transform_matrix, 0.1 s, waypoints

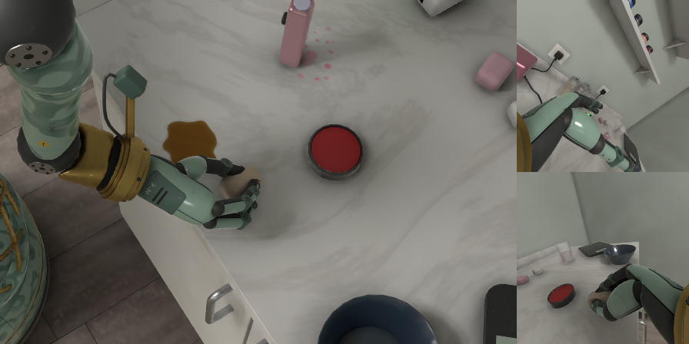R 467 -237 800, 78 24 -57, 30 -95 0, 9, tips 13 30 103, 17 50 104, 3 52 104. L 411 85 985, 27 -96 5, -96 -26 14, 81, tips 13 10 103, 18 -89 104, 3 -89 105. Camera 331 -531 1610, 18 34 -92, 96 -28 8
right matrix: 0.547 0.299 0.782 0.467 0.174 -0.954 0.244 -0.237 0.819 0.003 -0.574 0.800; gripper: 0.009; thumb: 0.013 0.030 0.103; index: 0.017 0.050 0.104; middle: 0.003 0.052 0.104
left matrix: 0.117 -0.956 0.268 0.411 0.086 -0.259 -0.962 0.085 0.989 0.136 0.052 0.985; gripper: 0.081; thumb: 0.013 0.010 0.103; index: 0.018 -0.089 0.104; middle: 0.003 -0.089 0.105

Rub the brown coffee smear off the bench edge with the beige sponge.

right matrix: 0.547 0.301 0.781 0.440 0.174 -0.954 0.246 -0.221 0.819 0.001 -0.574 0.794; gripper: 0.000; thumb: 0.014 0.034 0.102; index: 0.018 0.046 0.103; middle: 0.004 0.050 0.103
left matrix: 0.117 -0.956 0.268 0.411 0.085 -0.259 -0.962 0.085 0.989 0.135 0.051 0.986
